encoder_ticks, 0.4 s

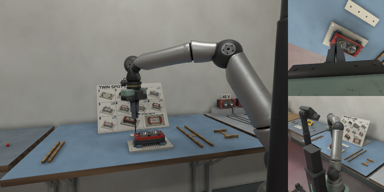R joints -24 24 39 80 -15 81 -150, 376 411 141, 0 0 -100, 54 -84 0, 4. Torso joints 279. Base. Camera -338 483 318, 98 -16 -13, -16 -99 -3
1776,2326,2488,2953,1874,2972,337,4,279,0,0,2048

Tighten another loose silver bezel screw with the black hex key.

1767,2324,2474,2958,1879,2966,397,0,279,0,0,2048
